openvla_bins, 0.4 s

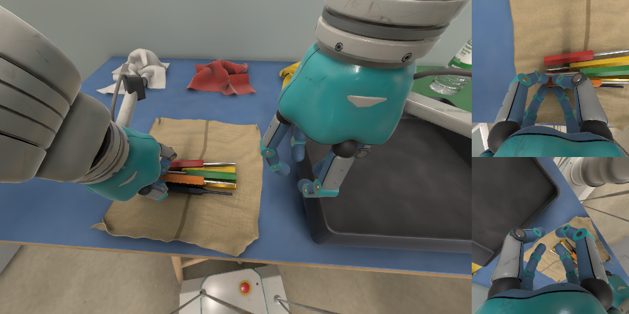R 77 12 206, 0 62 78, -100 -1 1, 27, tips 0 -20 123, 20 0 123, 0 20 123, -20 0 123. L -131 30 286, -3 27 96, 78 -60 20, 12, tips 0 13 121, 13 0 122, 0 -13 122, -14 0 122. Base. Head -9 52. Camera 277, 0 -62 -79

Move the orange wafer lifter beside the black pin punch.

128 128 128 128 128 128 54 128 128 128 128 128 128 128 128 128 128 128 128 128 128 128 128 128 128 33 128 141 134 148 128 139 128 109 139 107 128 140 128 128 128 128 128
